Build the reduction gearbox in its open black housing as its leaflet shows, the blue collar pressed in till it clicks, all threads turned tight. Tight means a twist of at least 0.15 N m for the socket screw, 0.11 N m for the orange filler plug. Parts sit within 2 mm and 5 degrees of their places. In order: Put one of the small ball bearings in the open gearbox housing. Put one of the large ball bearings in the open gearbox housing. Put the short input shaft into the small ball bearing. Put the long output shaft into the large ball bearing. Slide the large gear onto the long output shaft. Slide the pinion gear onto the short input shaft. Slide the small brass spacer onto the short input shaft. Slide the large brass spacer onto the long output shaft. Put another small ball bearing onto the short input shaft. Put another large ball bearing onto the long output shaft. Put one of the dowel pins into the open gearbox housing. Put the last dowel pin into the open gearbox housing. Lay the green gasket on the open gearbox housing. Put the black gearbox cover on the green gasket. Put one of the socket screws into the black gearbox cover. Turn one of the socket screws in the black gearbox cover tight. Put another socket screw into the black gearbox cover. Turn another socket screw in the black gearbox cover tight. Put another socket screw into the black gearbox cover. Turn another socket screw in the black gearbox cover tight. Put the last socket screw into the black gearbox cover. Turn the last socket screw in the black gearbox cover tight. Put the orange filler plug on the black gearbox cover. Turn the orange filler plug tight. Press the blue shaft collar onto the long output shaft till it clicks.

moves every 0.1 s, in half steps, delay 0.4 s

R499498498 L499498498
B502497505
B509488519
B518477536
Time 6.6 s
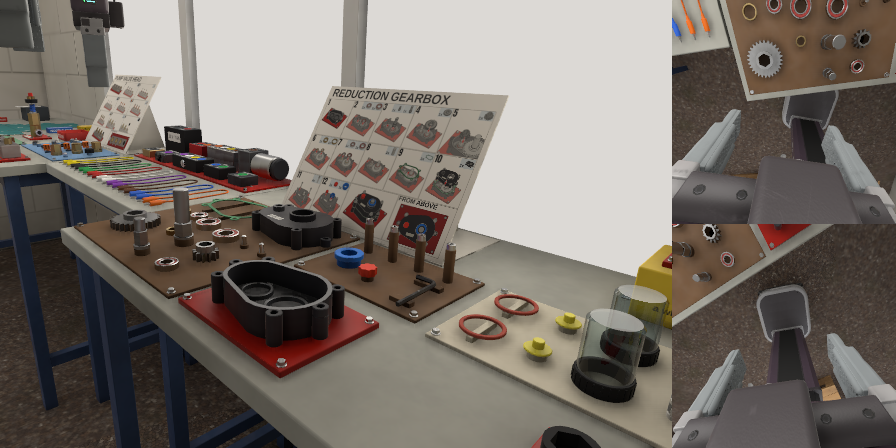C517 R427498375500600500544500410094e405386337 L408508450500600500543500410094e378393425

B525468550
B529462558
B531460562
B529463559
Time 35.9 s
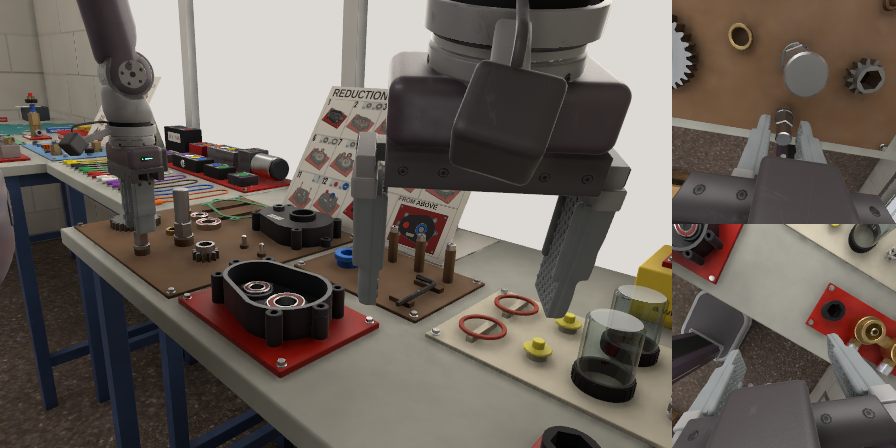C517 R522533316503595530600500490094e473426309 L428562430500600500570500428031e410438416

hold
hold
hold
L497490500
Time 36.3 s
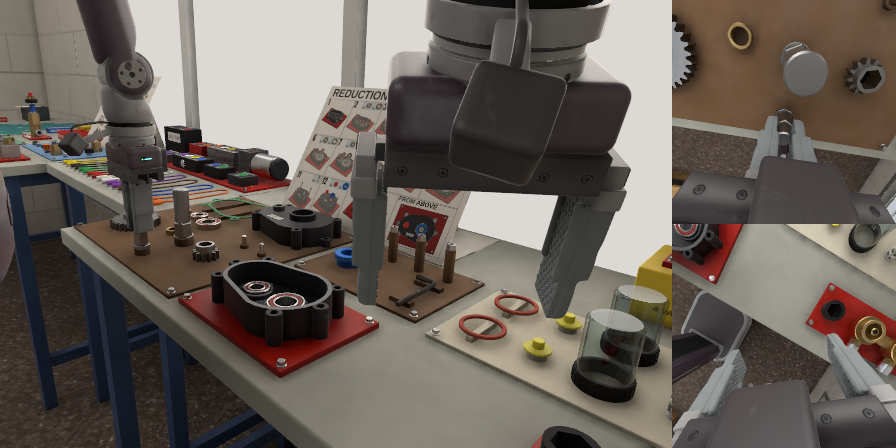C517 R522533316503595530600500490094e473426309 L428562430499600500569501428016e410438416

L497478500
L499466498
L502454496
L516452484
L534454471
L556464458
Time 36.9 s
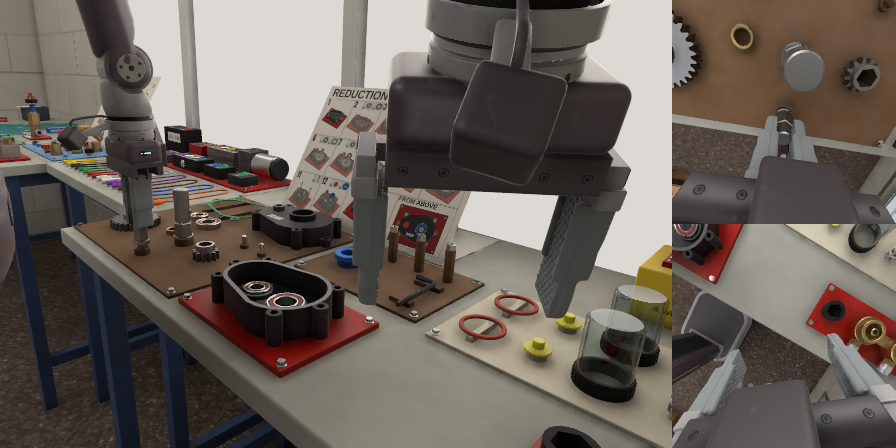C517 R522533316503595530600500490094e473426309 L428557430500600500570500428017e408435414

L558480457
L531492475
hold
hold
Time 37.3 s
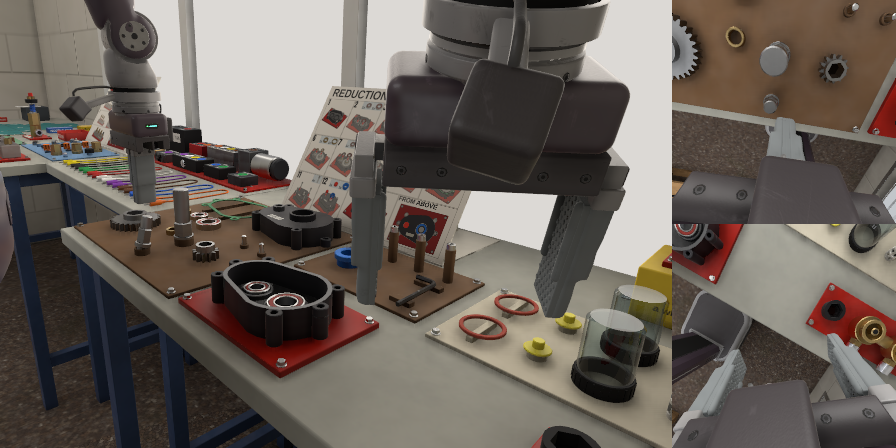C517 R522533316503595530600500490094e473426309 L436548424499600501569501428000e406429407

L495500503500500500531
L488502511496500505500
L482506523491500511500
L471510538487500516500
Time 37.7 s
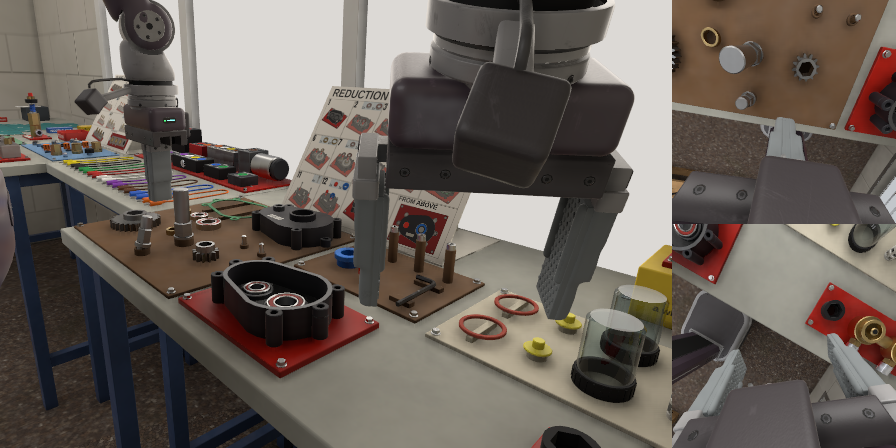C517 R522533316503595530600500490094e473426309 L440547421499600500570501428000e408429405

L465512547485500520500
L467510543486500518500
L473508531490500514500
L486504515496500508500
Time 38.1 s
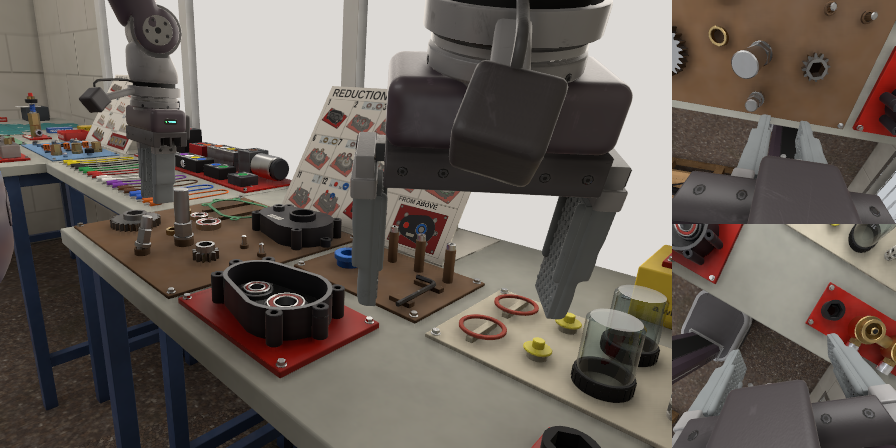C517 R522533316503595530600500490094e473426309 L436548426492599494569502428031e410432410

hold
L497498500
hold
L497502500
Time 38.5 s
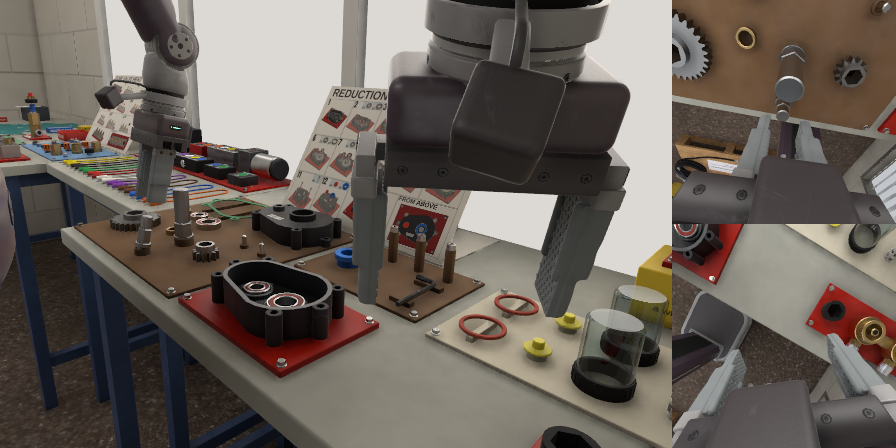C517 R522533316503595530600500490094e473426309 L431550433481597486569503428031e411436417

L496512498
L493522497
L492532496498500501500
L491538494
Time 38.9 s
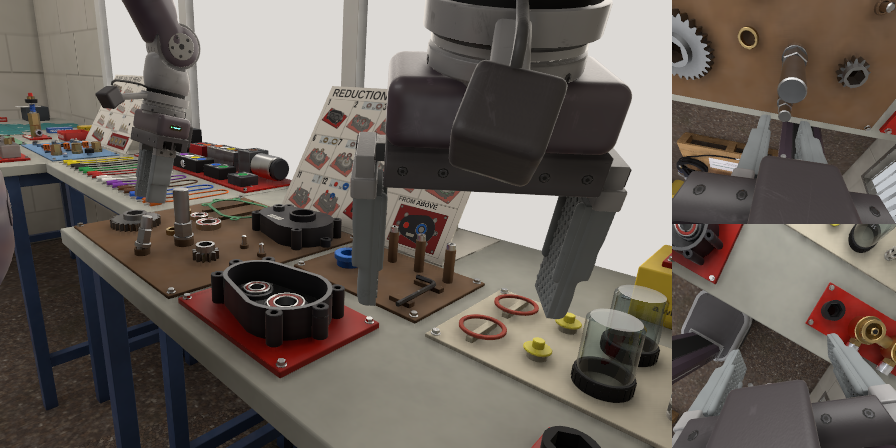C517 R522533316503595530600500490094e473426309 L431550433481597486569503428031e412436417

L491534494
L492526496
L493512497
hold
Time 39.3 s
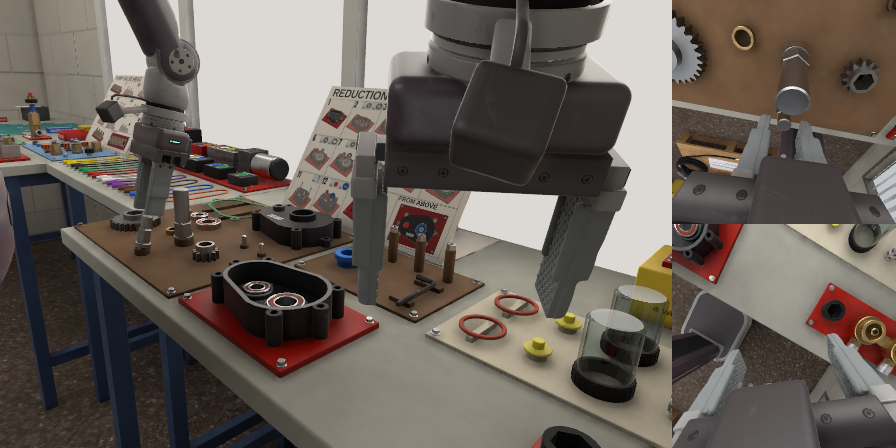C517 R522533316503595530600500490094e473426309 L430557432480597485569503428031e414441420

hold
L499498498500500500469
hold
hold
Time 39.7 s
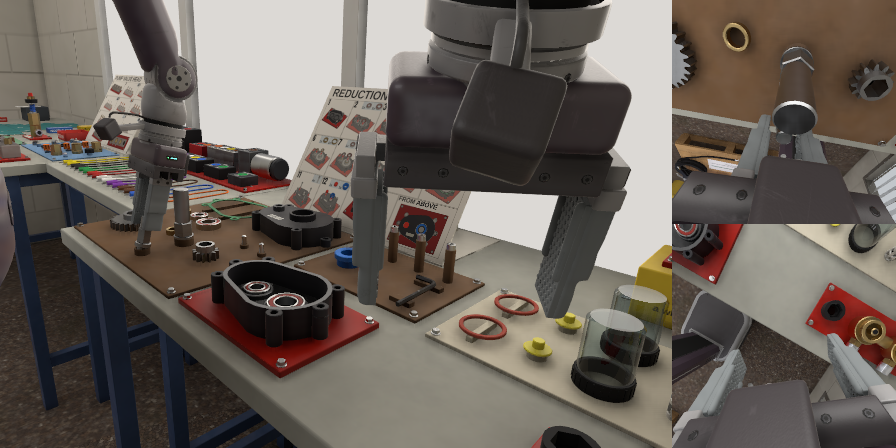C517 R522533316503595530600500490094e473426309 L429561431480597486569503428031e416443421

hold
hold
hold
L498490501
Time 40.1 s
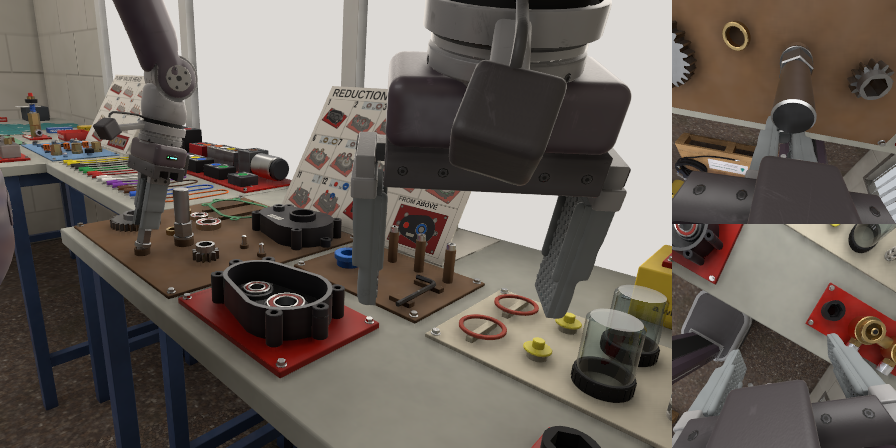C517 R522533316503595530600500490094e473426309 L429561431480597486569503428016e416443421

L498480501
L497466500502500499500
L501456494
L516450484502502496500
L534452471503502493500
L552464456503502493500
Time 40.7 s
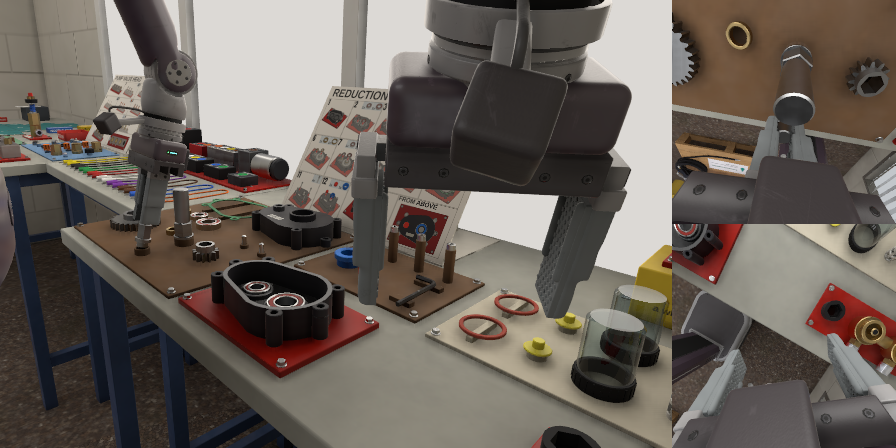C517 R522533316503595530600500490094e473426309 L430557431481597486569503428016e414440419

L567476445504504492500
L574486438504504492500
L575496437503502490500
L575500437503502490500
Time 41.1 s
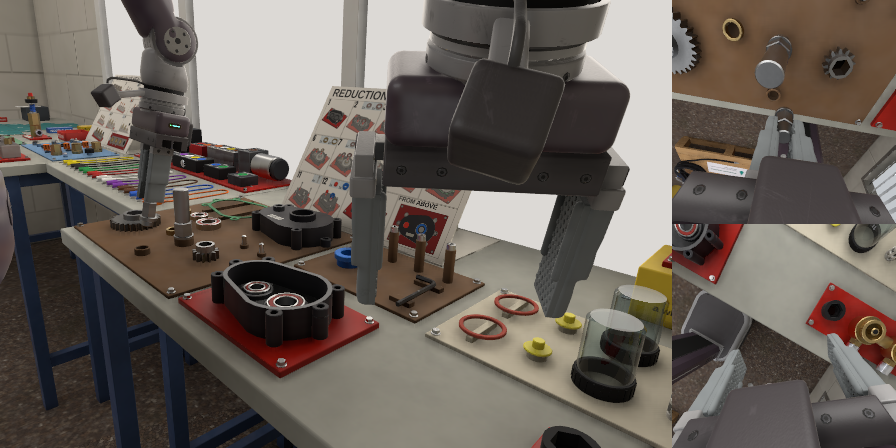C517 R522533316503595530600500490094e473426309 L437547425484598489568503427016e412434411

L577498436503504490500
L577498436505504489500
L575500437506502491500
L570504440504502492500
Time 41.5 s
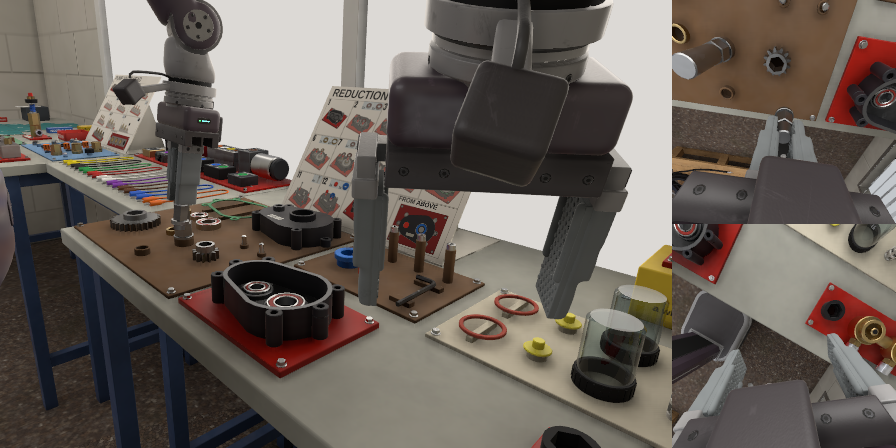C517 R522533316503595530600500490094e473426309 L454546412489599493566502425016e418435402

L564510445503504490500
L550522457
L535530470503502493500
L520530486
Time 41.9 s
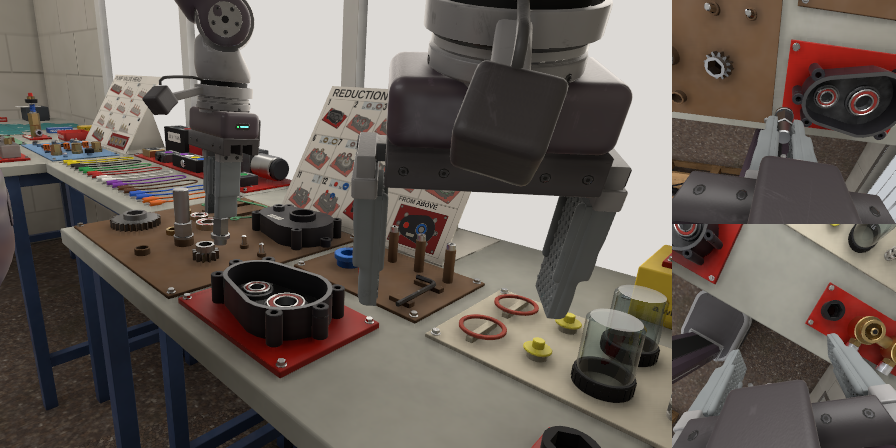C517 R522533316503595530600500490094e473426309 L471546398495600498565502424016e426439393

L505526497
L498514501500500497500
L497504500
hold
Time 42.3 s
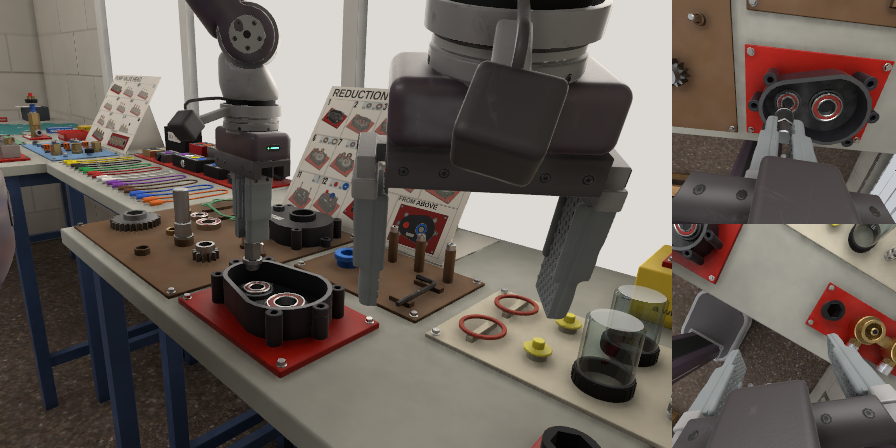C517 R522533316503595530600500490094e473426309 L479552391499600500563501423016e431445389

hold
hold
L498502501
L498506501500498500500
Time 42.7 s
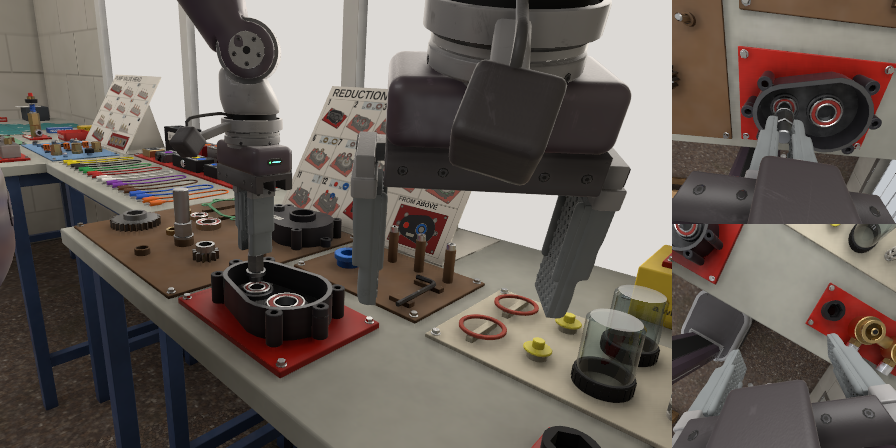C517 R522533316503595530600500490094e473426309 L479554391500600500563500423016e432446389

L496508501
L496508501
L497508500
L497508500
L497508500
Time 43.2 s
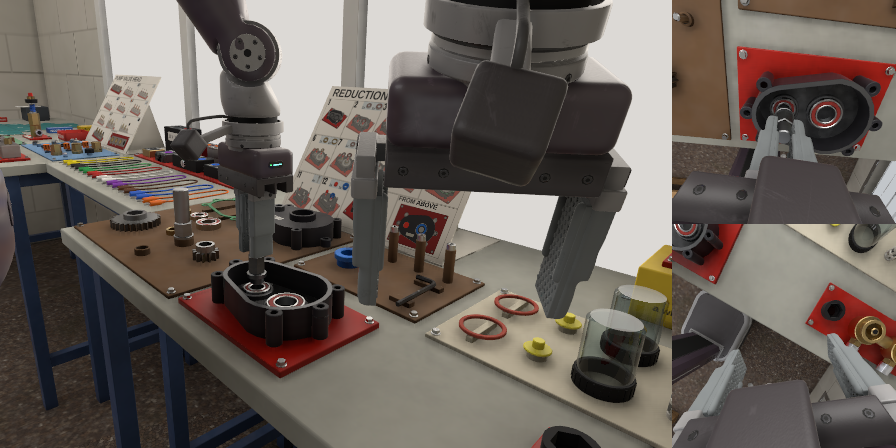C517 R522533316503595530600500490094e473426309 L480556391499600500564501423016e433447389

L497506500
L497504500
hold
hold
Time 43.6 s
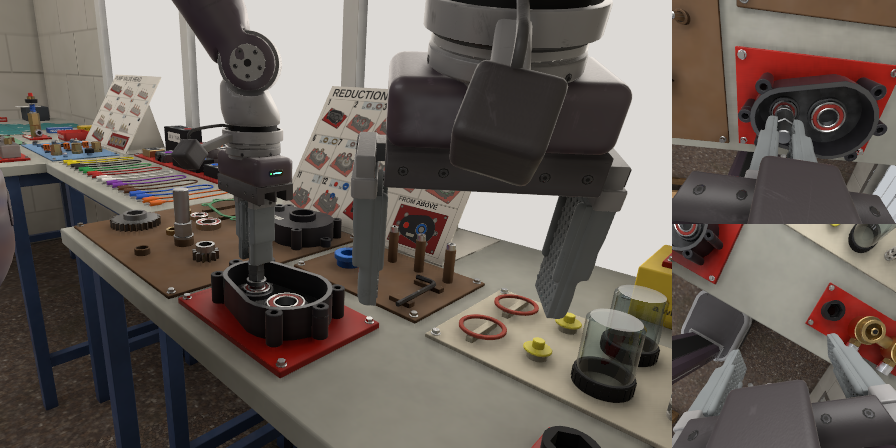C517 R522533316503595530600500490094e473426309 L479558391499600500564501423016e434448389

L497498500
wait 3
L497498500500500500511
hold
L497498500499498498500
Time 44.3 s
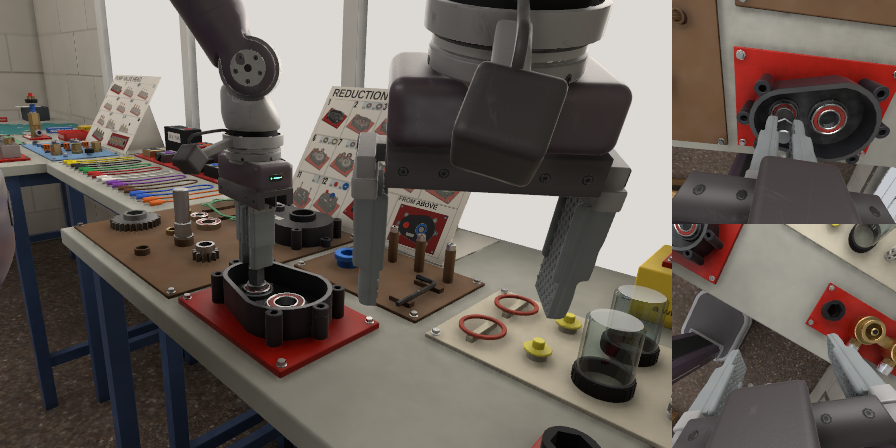C517 R522533316503595530600500490094e473426309 L480559391499600500564501423016e434449389

hold
L496500501500500500500
hold
hold
L498484501
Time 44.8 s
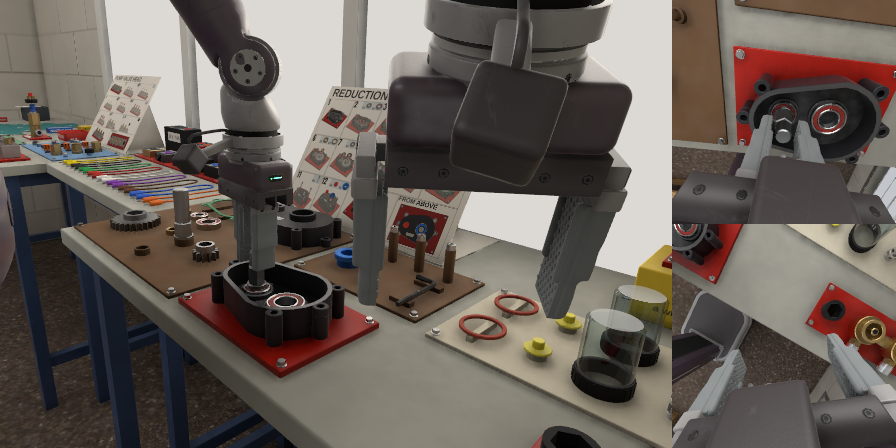C517 R522533316503595530600500490094e473426309 L480559391500600500565500424027e434448389

L498470501
L495454503
L488442511500498500500
L473446534
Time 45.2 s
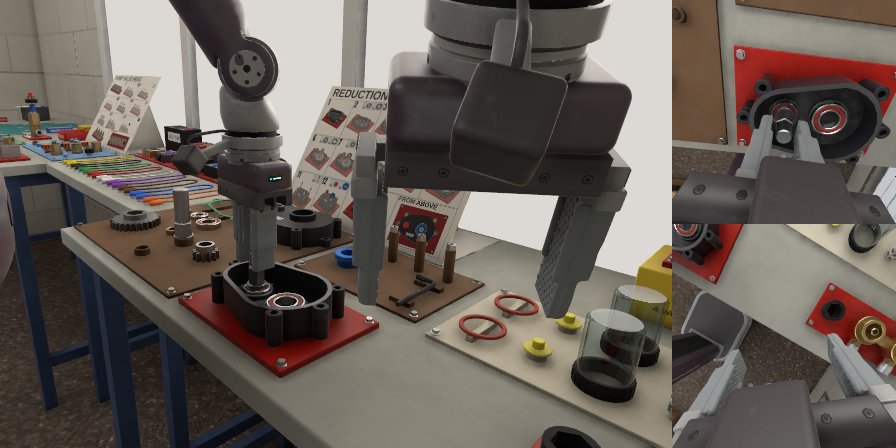C517 R522533316503595530600500490094e473426309 L479559391499600500564501424027e434448389

L453458558500498500512
L443474572
L441486579500496500500
L439490580
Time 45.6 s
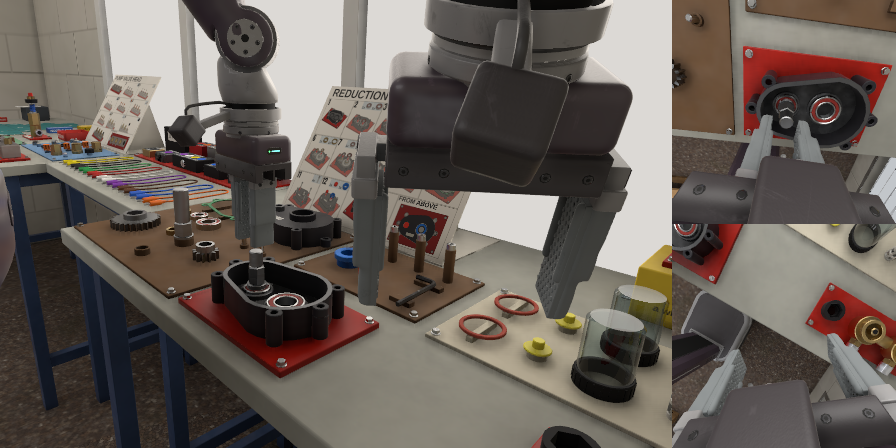C517 R522533316503595530600500490094e473426309 L478548393500600500565500424027e427440391

L438490578501498502500
L436490580501498502500
L439490580501496502500
L439492580501496502500
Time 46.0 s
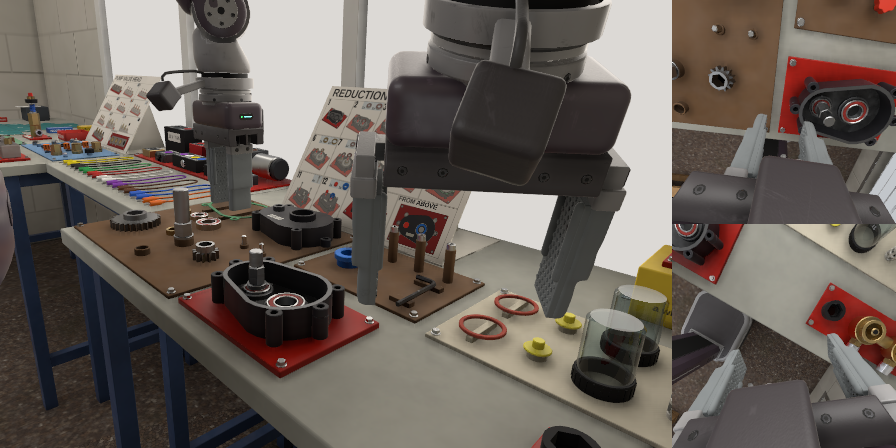C517 R522533316503595530600500490094e473426309 L466543409501600500567499425039e419434399

L441492576
L447492567501498502500
L454492557
L466494542503498500500
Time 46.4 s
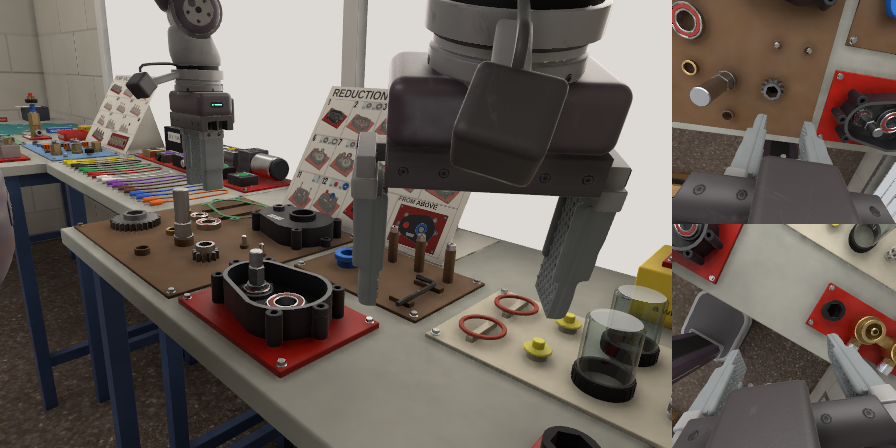C517 R522533316503595530600500490094e473426309 L453541426500600499568499427039e411431407

L476496529
L486498515
hold
hold
